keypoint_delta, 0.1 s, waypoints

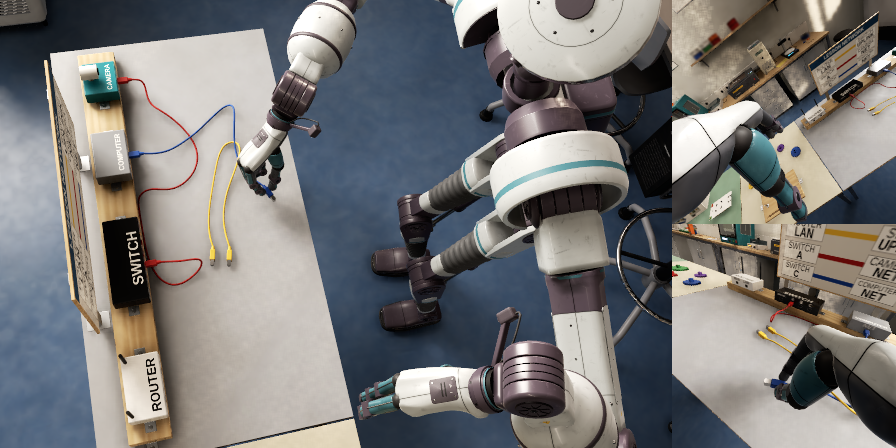R 36 1657 744, 19 93 -33, -88 2 -47, 0, tips 22 43 153, 24 71 155, 8 54 82. L 269 1184 176, 0 100 0, 99 0 13, 119, tips 21 14 152, 30 -130 154, 6 -130 154. Base. Camera 1711, 12 92 36, 99 -12 0

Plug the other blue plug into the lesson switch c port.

R499501501502499498502499498t501506498i501494498m500500499 L500499500501500500501501500 B500500500
